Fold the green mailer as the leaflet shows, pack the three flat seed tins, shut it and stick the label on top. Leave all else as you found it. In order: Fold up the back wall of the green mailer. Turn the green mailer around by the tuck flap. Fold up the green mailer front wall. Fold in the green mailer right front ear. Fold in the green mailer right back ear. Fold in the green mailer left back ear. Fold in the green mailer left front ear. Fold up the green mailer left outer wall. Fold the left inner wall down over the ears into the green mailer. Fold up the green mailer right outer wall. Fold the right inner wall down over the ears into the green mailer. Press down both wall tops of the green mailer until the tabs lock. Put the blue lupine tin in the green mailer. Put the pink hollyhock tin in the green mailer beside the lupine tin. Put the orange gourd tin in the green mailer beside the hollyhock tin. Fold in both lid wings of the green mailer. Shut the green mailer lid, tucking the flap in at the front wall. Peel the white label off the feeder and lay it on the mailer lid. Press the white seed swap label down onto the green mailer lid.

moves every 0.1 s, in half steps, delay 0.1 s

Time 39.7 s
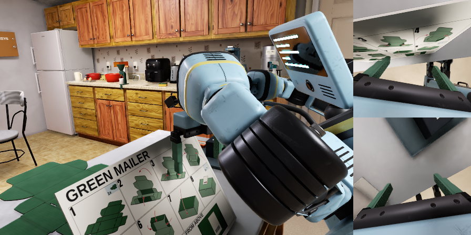C514 R552580461500600500582500557110e621539493 L511564382499600500582500557110e525528308

hold
E492501
E473502
E444504
E412506
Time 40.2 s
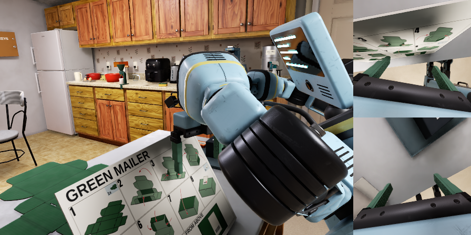C514 R552580461500600500582500557110e621539493 L511564382499600500582500557110e525528308

E383509
E361511
E347512
E342512
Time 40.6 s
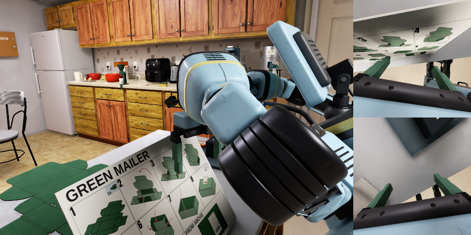C514 R552580461500600500582500557110e621539493 L511564382499600500582500557110e525528308

E346511
E360510
E382509
E412507
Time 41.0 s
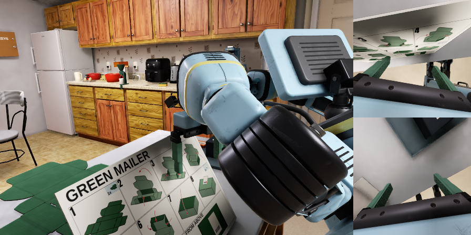C514 R552580461500600500582500557110e621539493 L511564382499600500582500557110e525528308

E446504
hold
hold
hold
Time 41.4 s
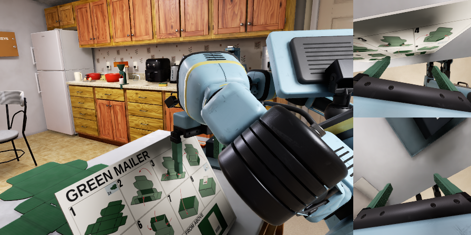C514 R552580461500600500582500557110e621539493 L511564382499600500582500557110e525528308

hold
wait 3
R500492500e496504502 L500492500e496498500
R500476498e494504502 L502476498e492488498
R500458498e492494498 L502460498e490474498
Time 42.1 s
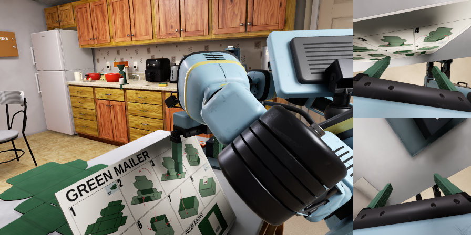C514 R552579461500600500582500557110e621539493 L511562382500600500582500557110e524527308

R500450498e494484494 L500452498e492464500
R500452500e496478494 L500454500500500500500e494462502
R500458502e498476494 L500456502e496464500
R500462502e498478496 L498462502e496466500
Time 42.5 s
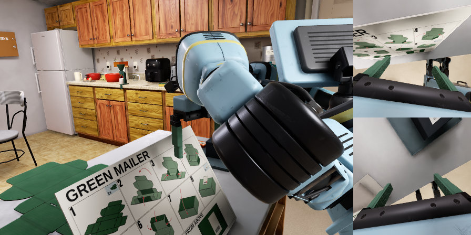C514 R553568461500600500582500557110e619535492 L511552382499600500582500557110e523519309

R500468500e498480496 L498468500e494468500
R500480500e498486498 L498478500e490474500
Re498498500 L500492502e490490500
hold
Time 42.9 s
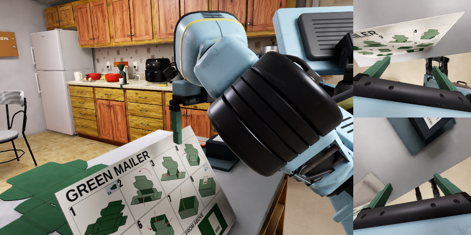C514 R553562461500600500582500557110e619532491 L511546382499600500582500557110e521514309

R500502500
hold
hold
hold
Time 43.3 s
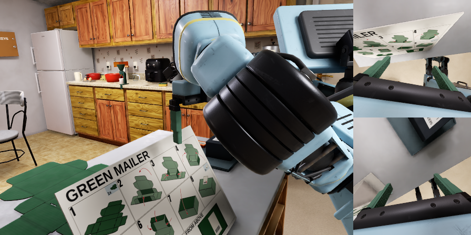C514 R553563461500600500582500557110e619532491 L511546382499600500582500557110e521514309

B501498500
B501495500
B502491500
B503488500
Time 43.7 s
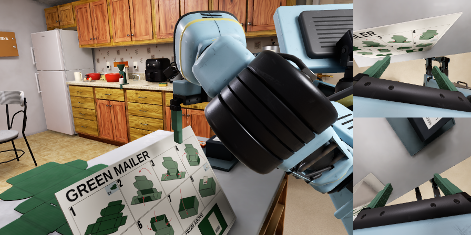C514 R554563462500600500582500557110e620532493 L512546384499600500582500557110e522514310

B504485500
B505483500
B506480500
B506477500
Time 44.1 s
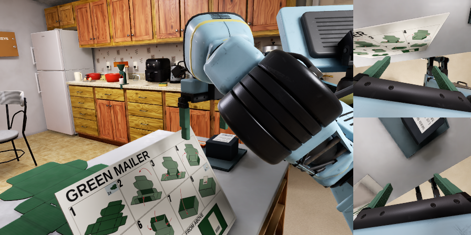C514 R559562468500600500582500557110e625532499 L517546390499600500582500557110e527514316

B507475500
B507473500
B508471500
B509468500
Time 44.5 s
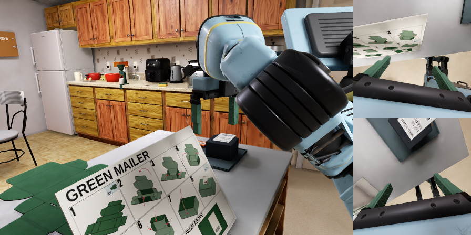C514 R565563476500600500582500557110e631532506 L524546398499600500582500557110e533514323

B509466500
B509465500
B510464500
B511463500
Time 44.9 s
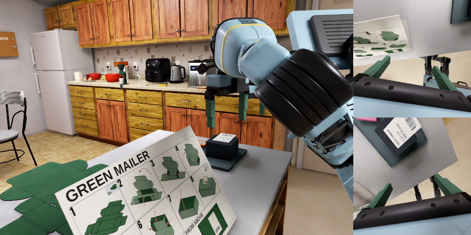C514 R577562490500600500582500557110e643532520 L535546411499600500582500557110e545514338

B511462500
B510461500
B510461500
B511461500
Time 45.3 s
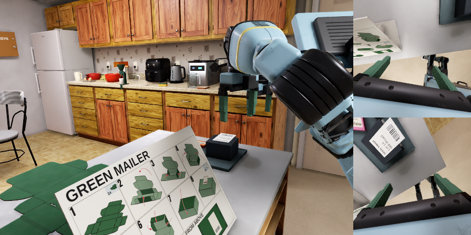C514 R588562503500600500582500557110e654532534 L546546425499600500582500557110e556514351

B511461500
B510461500
R500500500 B510462500
B510463500
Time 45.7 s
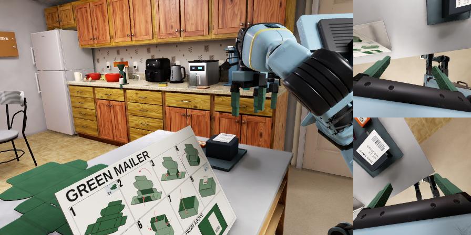C514 R599562517500600500582500557110e666532547 L558546438499600500582500557110e567514365

B510464500
B510465500
B509466500
B509468500
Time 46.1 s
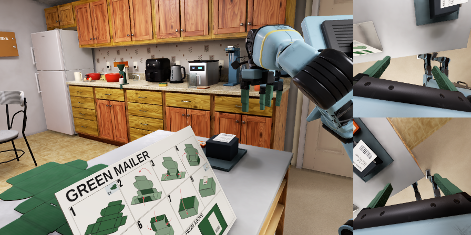C514 R609563530500600500582500557110e676532560 L568546451499600500582500557110e578514377

B508470500
B507473500
B507475499
B506477499
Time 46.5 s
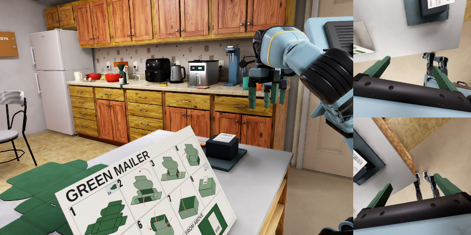C514 R618562539500600500582500557110e684532569 L576546460499600500582500557110e586514387

B506480500
B505483501
B504485500
B503488500
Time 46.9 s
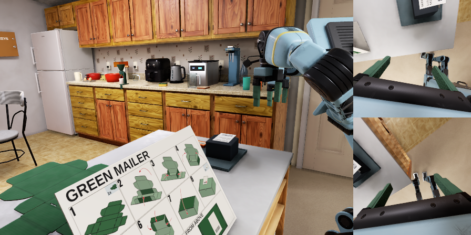C514 R623563546500600500582500557110e689532576 L581546467499600500582500557110e591514393

B502491500
B501495500
B501498500
B501498501
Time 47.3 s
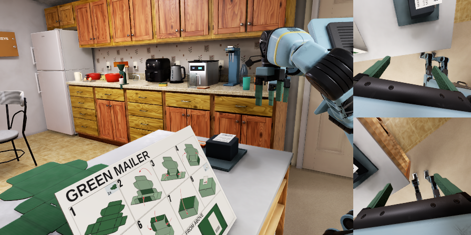C514 R625562548500600500582500557110e691532578 L583546469499600500582500557110e593514395

B503496504
B505493509
B508490513
B511487516
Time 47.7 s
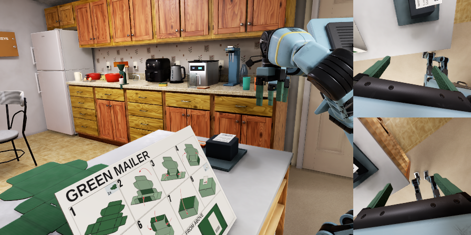C514 R624562549500600500581500559110e689532581 L584546469499600500581500559110e596514396

B513484520
B515481524
B517478527
B519476529
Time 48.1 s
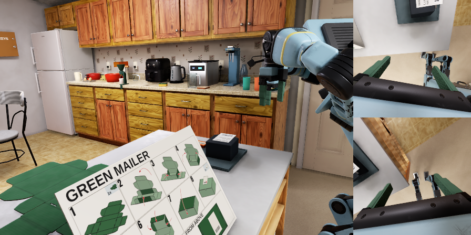C514 R621562553500600500577500564110e684532589 L587546470499600500577500564110e604514398

B521474532
B523472536
B525470539
B526468541
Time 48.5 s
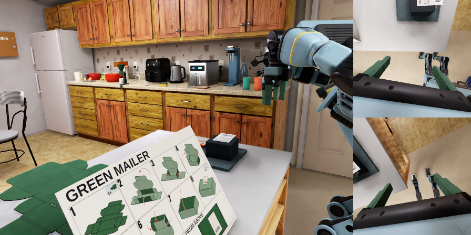C514 R617562557500600500571500571110e678532598 L591546472499600500570500571110e612514401

B528467542
B529465544
B530464546
B530463547
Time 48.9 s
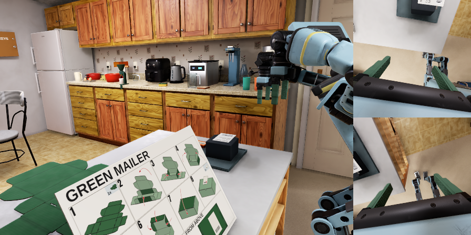C514 R610562564500600500559500581110e662532615 L596546476499600500559500581110e630514410

B531463547
B531463548
B532462549
B532462548
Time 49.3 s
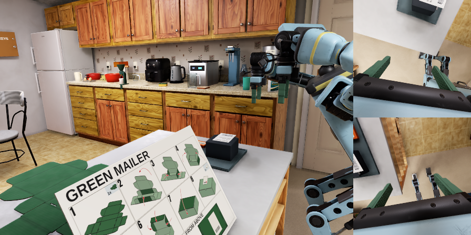C514 R602562570500600500547500588110e646532627 L601546481499600500546500589110e644514420

B531463547
B530463547
B530464547
B529465545
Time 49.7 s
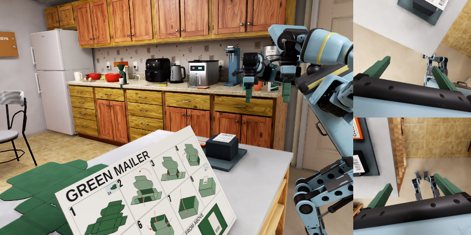C514 R594562574500600500535500594110e633532635 L605546485499600500535500594110e654514429

B528466543
B527467541
B525469539
B523472536
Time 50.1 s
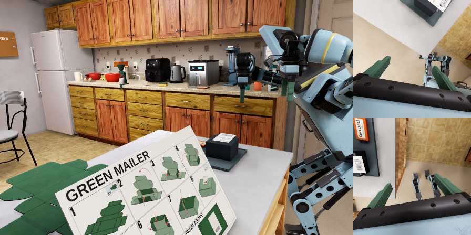C514 R585562577500600500521500598110e613532644 L608546491499600500521500598110e666514444

B522474533
B520476531
B518478528
B515480524
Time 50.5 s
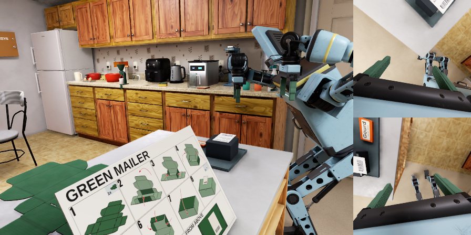C514 R578563578500600500512500599110e600532648 L610546495499600500512500599110e672514454

B513483521
B511486517
B509489513
B506492510
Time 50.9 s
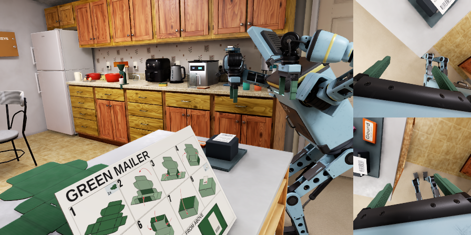C514 R575563579500600500507500600110e592532650 L611546498499600500506500600110e675514460

B503496506
B501498502
B501499501
B502497502
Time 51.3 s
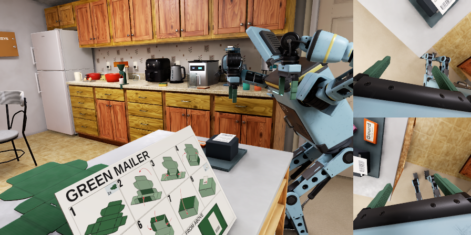C514 R574562579500600500505500600110e591532650 L611546498499600500505500600110e675514461

B504495504
B506492505
B507490506
B508488508
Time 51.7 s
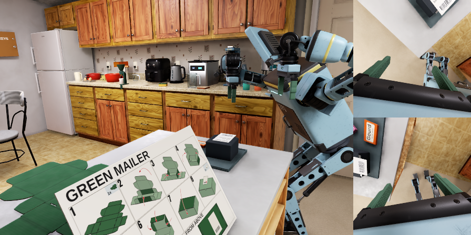C514 R572562580500600500504500600110e588532652 L610546500499600500504500600110e675514464

B510487509
B512485511
B513483512
B514481513
